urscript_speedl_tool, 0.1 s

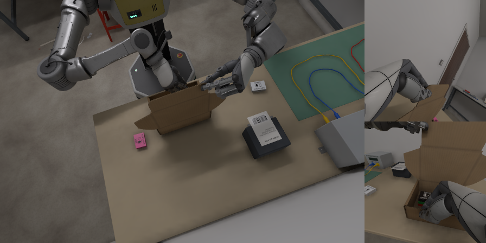R -53 693 421, 48 87 11, 20 1 -98, 0, tips 17 42 135, 17 58 136, 6 47 80, -11 44 71. L 25 498 298, -93 34 -16, -4 34 94, 0, tips 17 -41 135, 17 -58 136, 7 -47 80, -11 -44 72. Base. Camera 765, -8 93 36, 100 9 0

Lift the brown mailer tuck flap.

speedl(in_tool([0.000, 0.000, 0.000, 0.00, 0.00, 0.00]), a=5) # right
rq_move(255) # right
set_thumb([0.010, 0.074, -0.027]) # right
set_index([0.020, -0.074, -0.037]) # right
set_middle([0.000, 0.000, -0.021]) # right
set_ring([-0.008, 0.000, -0.011]) # right
speedl(in_tool([0.006, 0.024, 0.000, 0.14, 0.22, 0.50]), a=5) # left
rq_move(255) # left
set_thumb([0.010, -0.081, -0.040]) # left
set_index([0.021, 0.075, -0.040]) # left
set_middle([0.000, 0.000, 0.000]) # left
set_ring([0.000, 0.000, 0.000]) # left
set_base([0.000, 0.000, 0.00])
